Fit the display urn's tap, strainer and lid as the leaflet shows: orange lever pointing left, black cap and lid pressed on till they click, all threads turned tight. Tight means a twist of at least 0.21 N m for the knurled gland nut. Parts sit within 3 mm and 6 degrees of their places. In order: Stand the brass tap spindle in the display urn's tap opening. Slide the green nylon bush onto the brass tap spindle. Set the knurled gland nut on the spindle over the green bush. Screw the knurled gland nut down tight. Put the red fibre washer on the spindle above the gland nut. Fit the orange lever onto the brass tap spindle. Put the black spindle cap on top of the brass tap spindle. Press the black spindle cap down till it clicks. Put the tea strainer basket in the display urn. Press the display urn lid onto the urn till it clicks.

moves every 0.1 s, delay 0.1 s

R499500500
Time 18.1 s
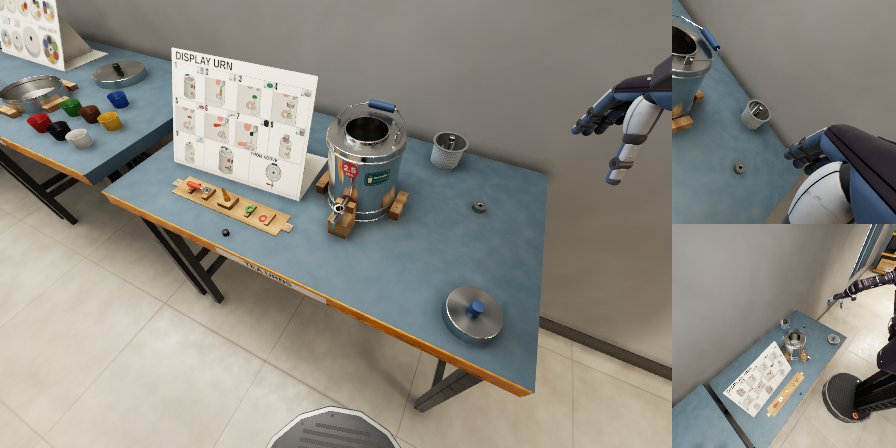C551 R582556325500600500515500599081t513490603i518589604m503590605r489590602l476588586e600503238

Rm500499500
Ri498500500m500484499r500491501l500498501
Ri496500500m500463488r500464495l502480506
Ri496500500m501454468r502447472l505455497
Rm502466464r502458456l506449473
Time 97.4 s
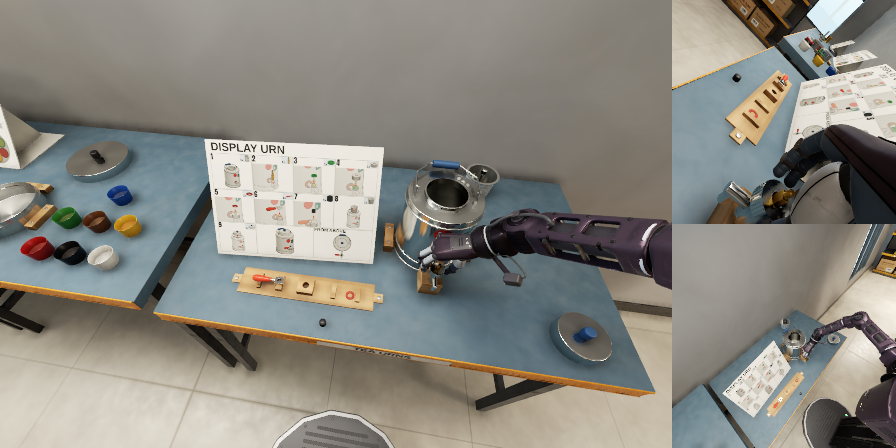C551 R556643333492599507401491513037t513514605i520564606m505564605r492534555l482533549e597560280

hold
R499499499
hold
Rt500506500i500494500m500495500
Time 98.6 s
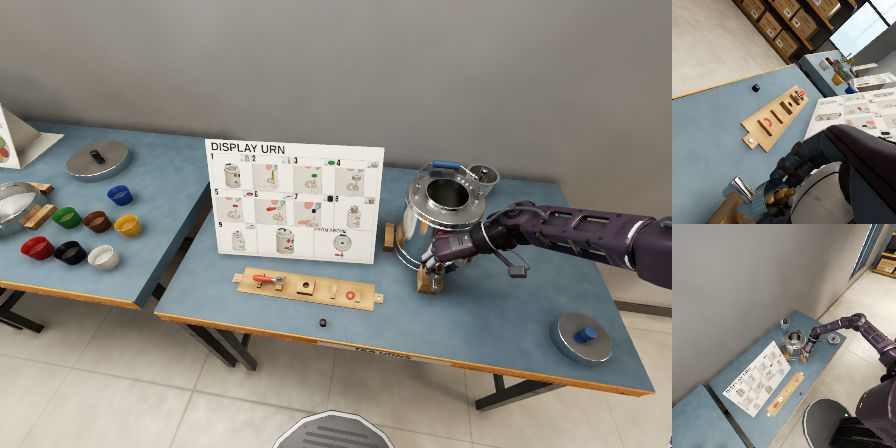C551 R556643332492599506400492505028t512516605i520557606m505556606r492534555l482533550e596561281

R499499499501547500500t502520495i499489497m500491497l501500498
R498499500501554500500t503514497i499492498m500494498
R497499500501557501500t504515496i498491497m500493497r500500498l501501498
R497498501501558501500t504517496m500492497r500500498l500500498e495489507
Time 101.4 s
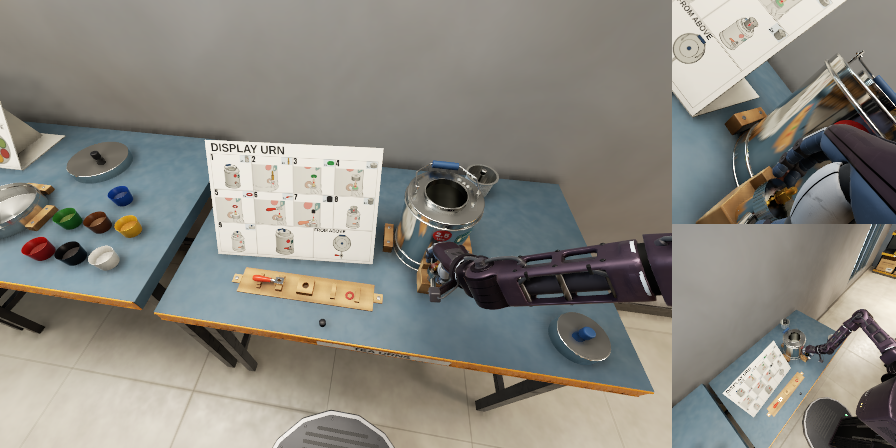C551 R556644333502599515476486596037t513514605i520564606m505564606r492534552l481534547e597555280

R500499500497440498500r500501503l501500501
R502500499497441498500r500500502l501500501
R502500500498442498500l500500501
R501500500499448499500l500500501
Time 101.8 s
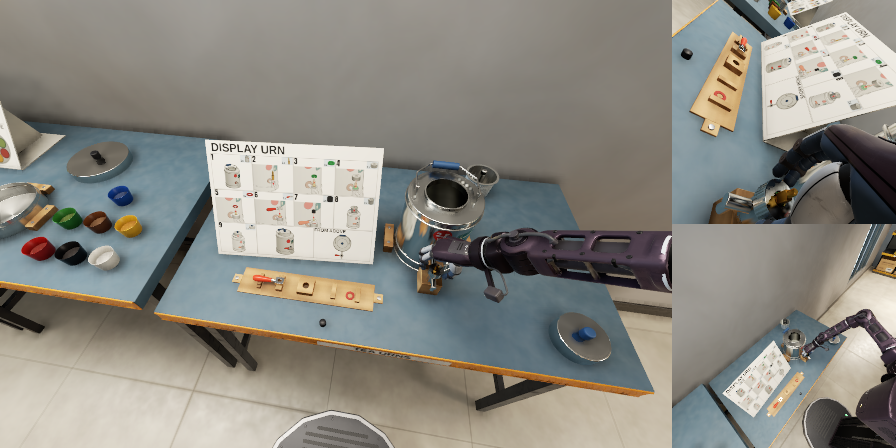C551 R556644332495599509412491547037t513514605i520564606m506564606r492534555l482533548e601555276

R500499499500457500500l500500501
R499499499499475500500
R498499499499491500500l500500501
hold
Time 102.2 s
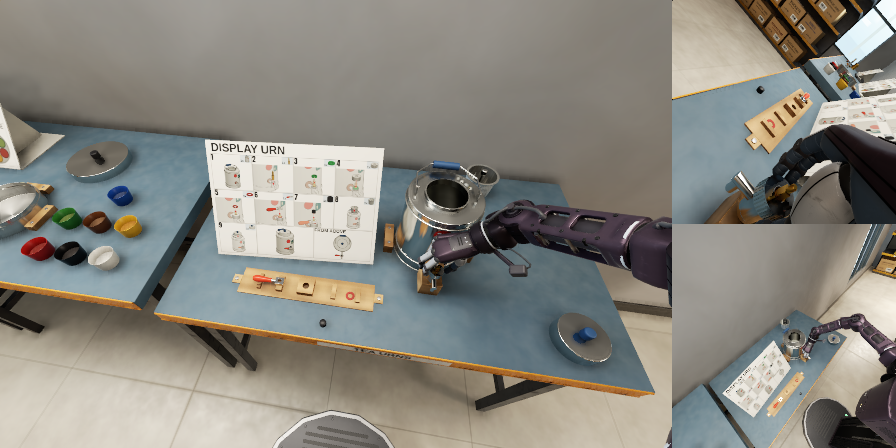C551 R556644332492600506400492499037t513514605i520564606m506564606r492534555l482533549e595562282

R499499498500500500500
hold
Rt500505500i500493500m500494500
R499499499500502501500
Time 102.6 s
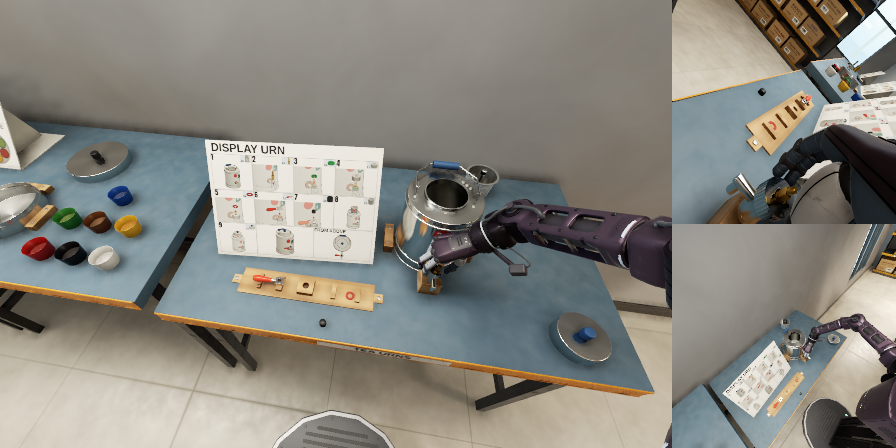C551 R556644332492600505400492498037t513514605i520563606m506564606r492534555l482533550e595562282

Rt500505500i500493500m500494500
R499500498500503500500t500502500i500495500m500494500
R499500499500503500500t500504499i499496499m500497499
R499500499500504500500t501511498i499493498m499495498r500500498l501500499
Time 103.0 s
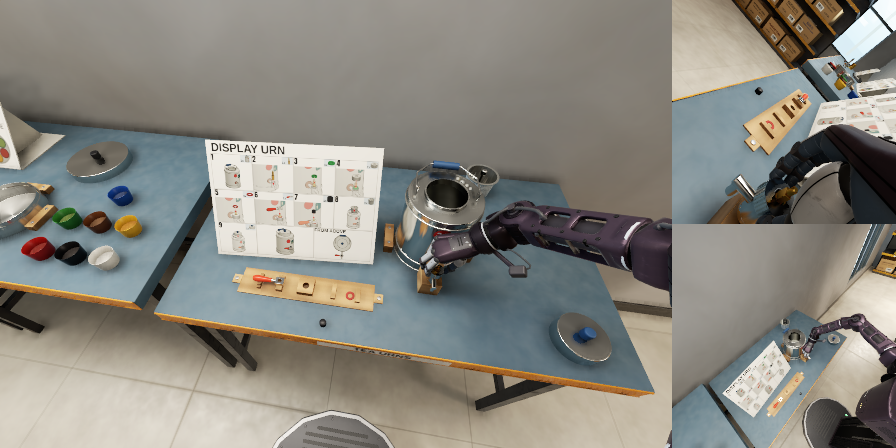C551 R556644332491599506400491501027t513518605i521557606m506558606r492534555l482533550e595562282

R499500499500512500500t502518495i498491497m499493496l501500498
R499499499500526500500t502519495i499490497m500492497r500500497
R499499499500540500500t503520495i498490497m500491497l500500498
R498499499500550500500t503519495i498489497r500500498l500500498
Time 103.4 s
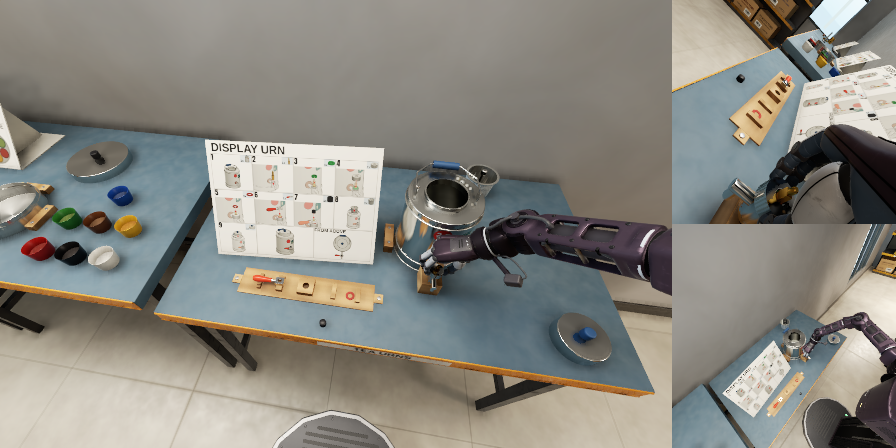C551 R556644332493599507404491526025t512519604i521557606m505557605r492534553l482533548e598560279

R497499500500556500500r500500498
R497498501501558501500r500500498l500500498
R498498501501559500500e494494508
R499499501500558500500i499490497r500500498l500501498e498519501
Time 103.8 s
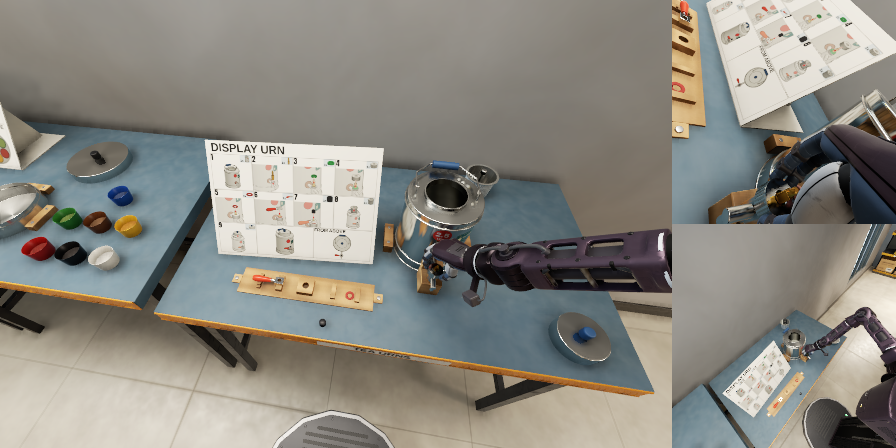C551 R556644332499599511450490586025t512519605i520556606m505557605r492534550l482533546e599551278

R500500499499559499500e498538498
R500499499499558499500e491540504
R500500499499557499500r500501498l500501499e477531518
R497501499499556500500e462504536
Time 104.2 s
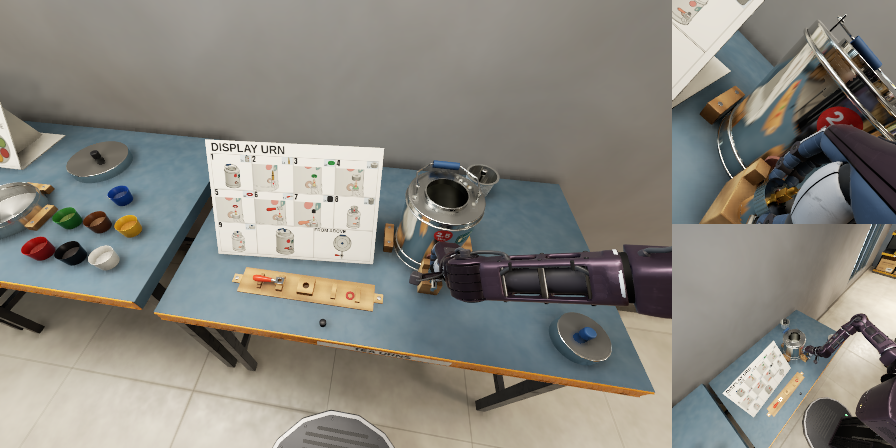C551 R557644332507600507529492595025t512519605i521556606m505557605r492534549l482534544e597562279

R497500499500552500500e446476549
R498499500500547499500e443468545
R500498501500538498500i498489497r499501499e454478530
R500498500500522499500
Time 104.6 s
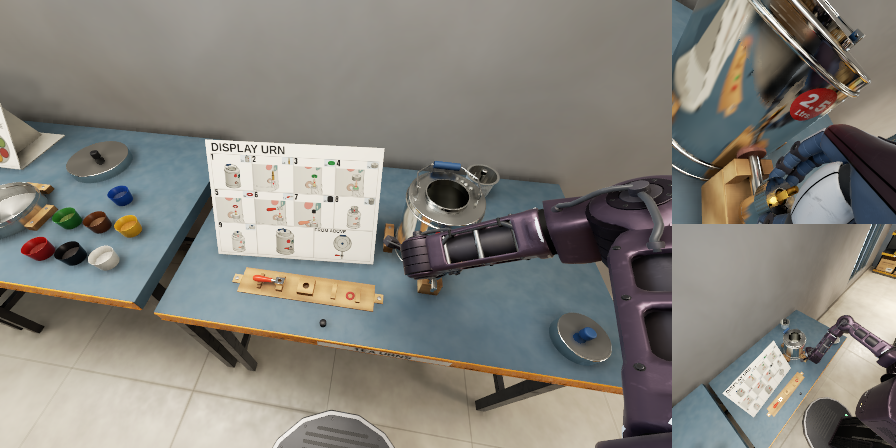C551 R557644332509600500583492555025t512520604i521556606m505557605r492535547l482535543e580558295

R500499500
hold
hold
R499499500500498499500t503516496i498491498m500493498
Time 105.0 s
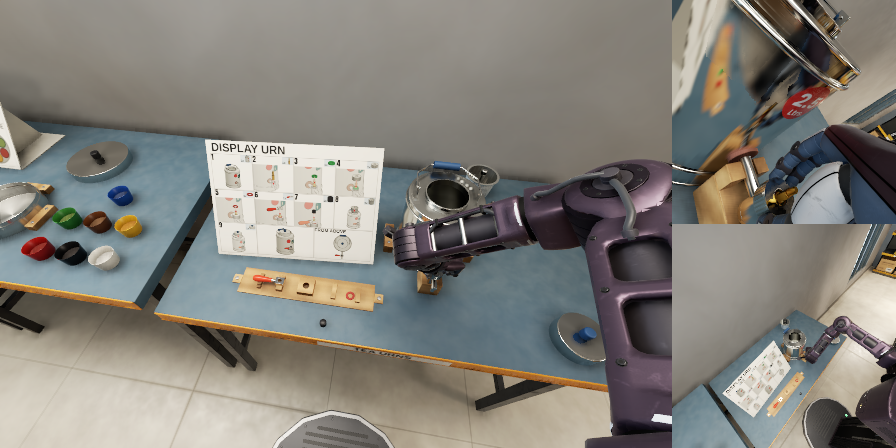C551 R557644332510600499589492544025t513519605i521556606m505557605r491536547l482535543e574556298

R499499500501494499500t501507499i499496499m500497499
R499499500501481499500t500499500i500501500m500501500e505493498
R499499499501467499500t500498500i500503500m500503500
R499500498501453499500t499496500i500505500m500505500e531497482
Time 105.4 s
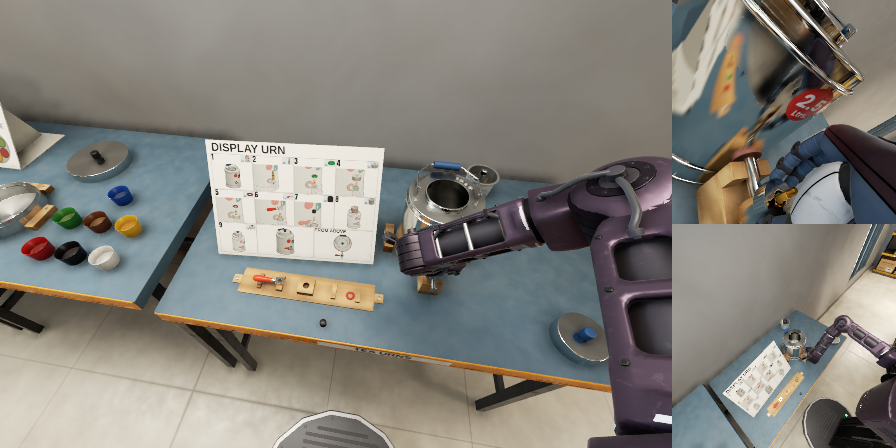C551 R557644332511599502580490559028t514517605i521557606m505558606r491536547l482535543e575555298

R499500497502445498500t499496500i500507500m500506500r500500502l500499502e549510467
R499500497504441499500r500499503l500499503e559515453
R500499499504440500500t500501500i500502500m500502500r500498506l501498504
R500498500502440500500r500500504l500500503
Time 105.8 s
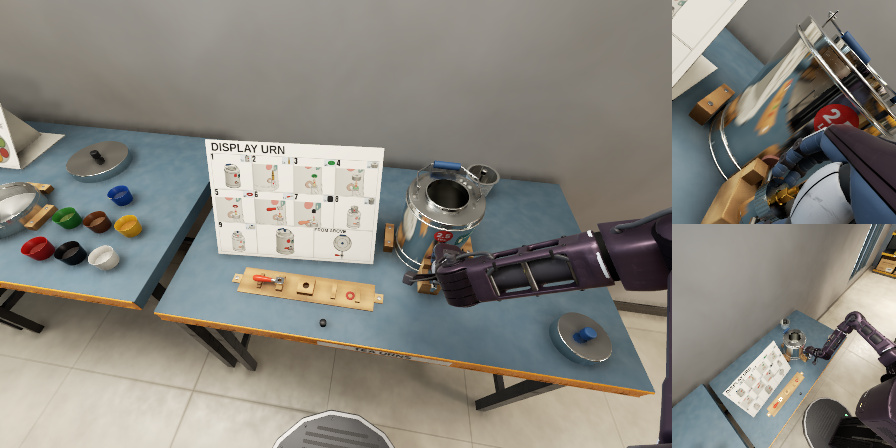C551 R556644332507599512517487598038t513513605i521564606m505564606r491535549l481534545e591556287

R498499500499440499500r500500503l501499503
R498499500497440498500
R500500500497440498500r500500502l501499502
R502499499498440498500
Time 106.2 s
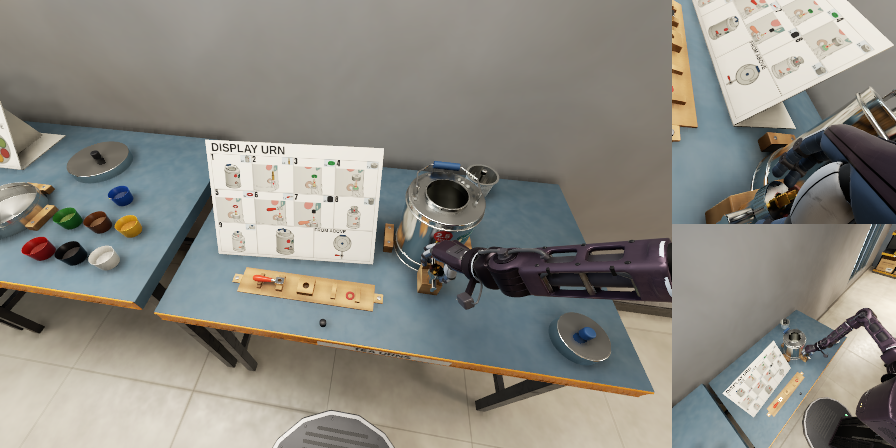C551 R556644332498599512439489578037t513514605i520564606m505564606r491534553l482533549e601553277

R502500499499441498500l500500501
R501500499499447499500r500499501
R499499500499457500500
R498499499499474500500
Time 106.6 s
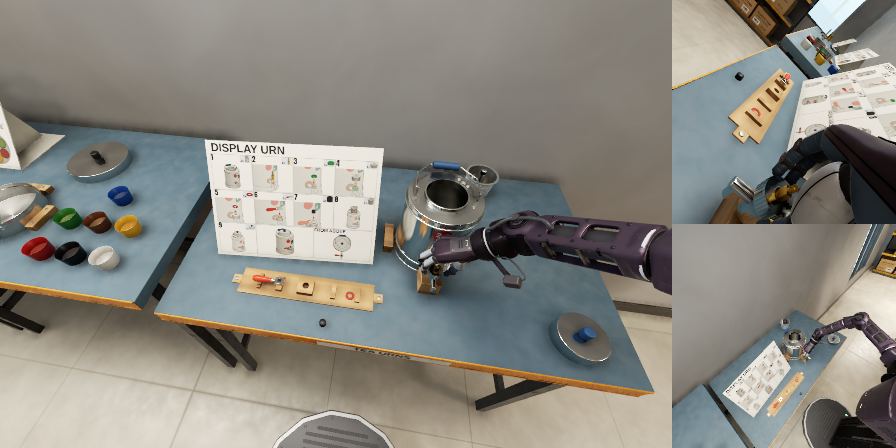C551 R556644332492599507401491513036t513515605i520564606m505564606r491534555l482533550e598560279

R498499499
hold
R500499499500500500500
hold
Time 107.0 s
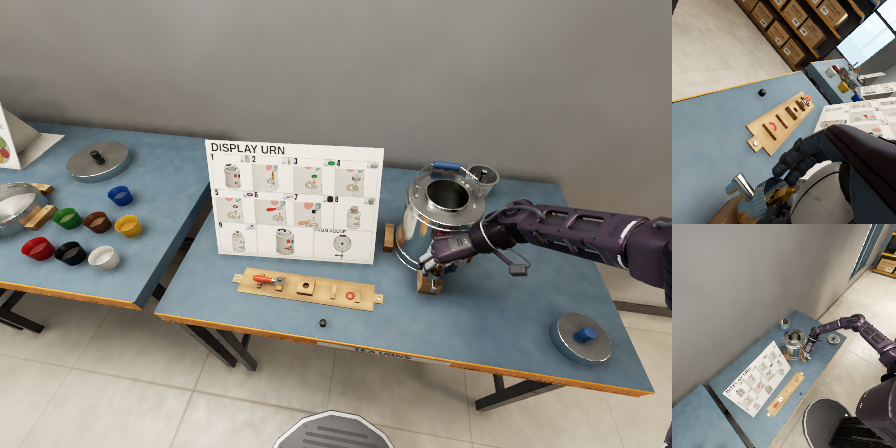C551 R556644332491599505400491498036t513515605i520564606m505564606r491534555l482533550e595562282

hold
R498500499500502500500t500506500i499493500m500494500
R498500498500503500500
R499500498500503500500t500506500i500493500m500494500
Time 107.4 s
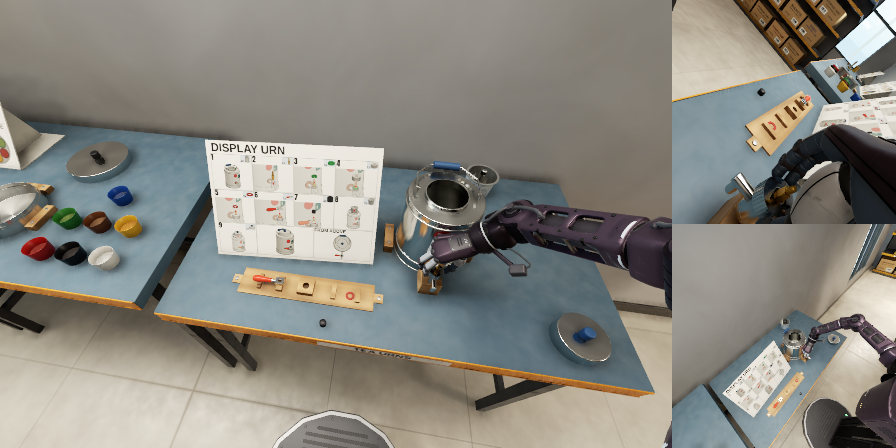C551 R556644332491599505400491499031t513517605i520560606m505561606r491534555l482533550e595562282

R498499499500503500500t500500499i500498500m500494500
R498499499500503500500t501505499i500496499m500498499
R499499499500506500500t501513497i499493498m500496498r500500499l500500499
R499500499500519500500t502520495i499491497m500494497r500500497l501500498
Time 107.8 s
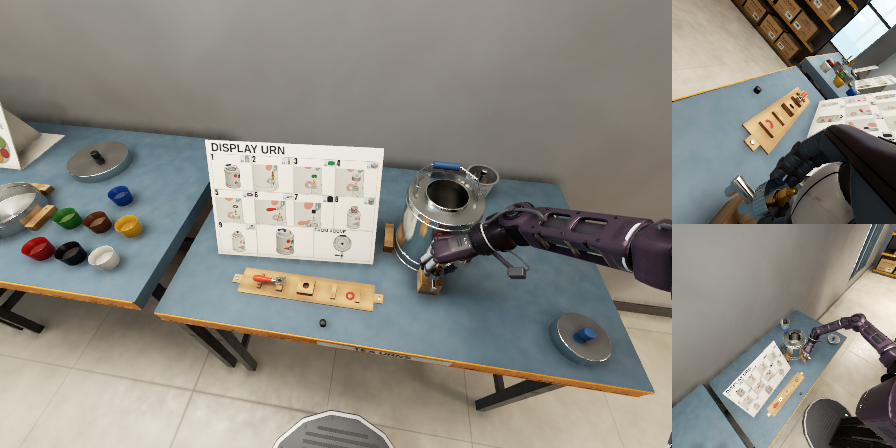C551 R556644332491599505400491503027t512517605i520557606m505557606r491533555l482533550e596562281

R499499499500533500500t503516497i499493498m500495498
R498499499500546500500r500500498l501500498
R497499500500553500500r500500498l501500498
R496499500501557501500t504516496i498492498m499494498r500500498
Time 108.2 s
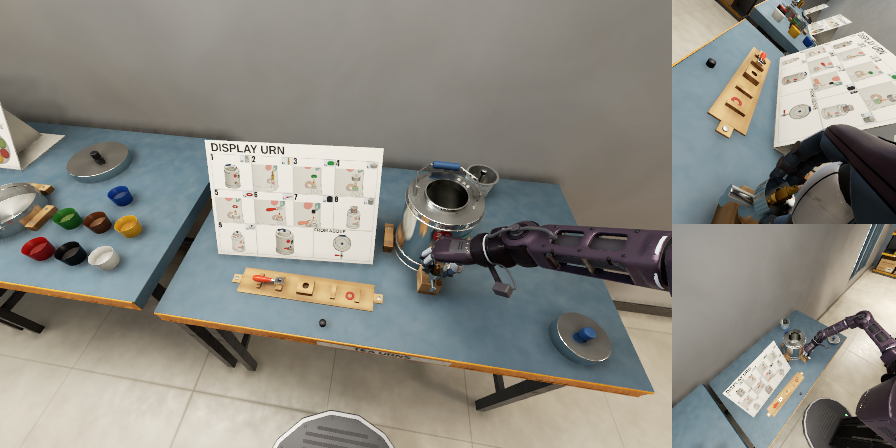C551 R556644332495600509414491551026t511519605i520557605m506557605r491533552l482533548e600558277

R497498501501559501500t505518495i498491497m499493497r500500498l500500498e493486510
R498498501500560500500t505521494i499491497m500493497r500500498l500500498e496508504
R498499500499558499500m500494498r500500498e499528499
R499499499499558499500i499492498r500501498l500501498e495540500
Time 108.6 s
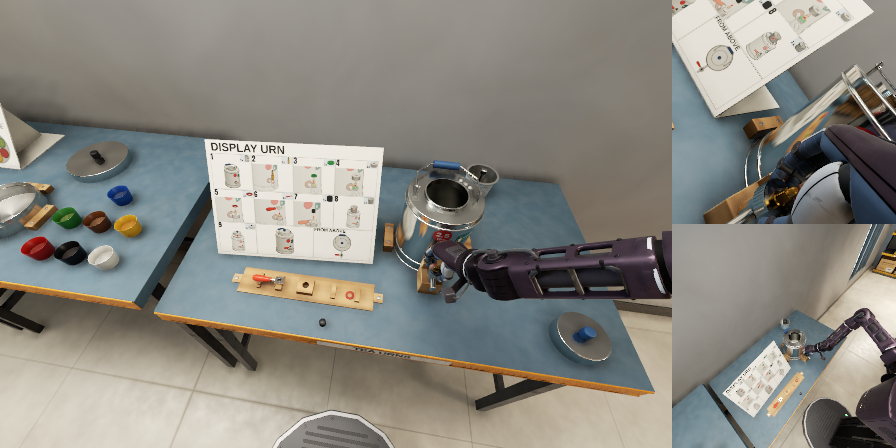C551 R556644332502599510479491597025t511518605i520556605m505556604r492533550l482533545e599554279

R498500499499558499500
R498499500500554500500e474522522
R496500500500548500500i498489497r500501499l500501499e459493539
R497500501500545500500e448470547
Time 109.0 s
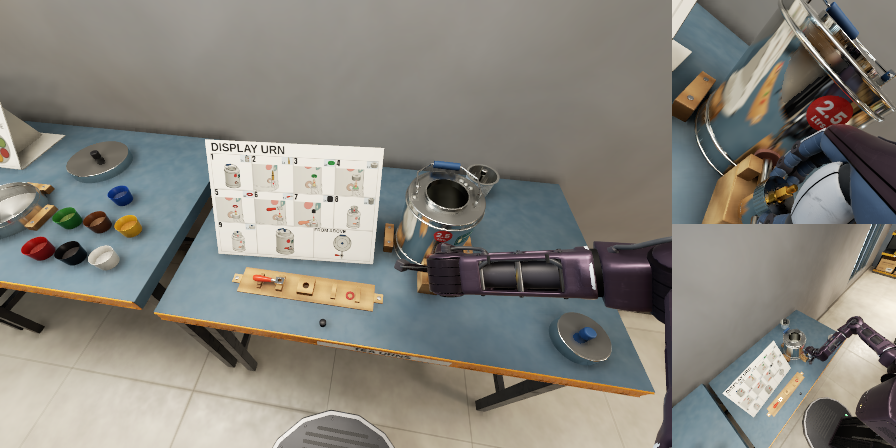C551 R556644332508600504553492584025t512520604i521558606m505557605r492534548l482534544e593566283

R499499501500543499500e446467542
R499498501500536499500e458480527
R499498501500520499500t504518495i498488497m500492497r500501499l500501500
hold
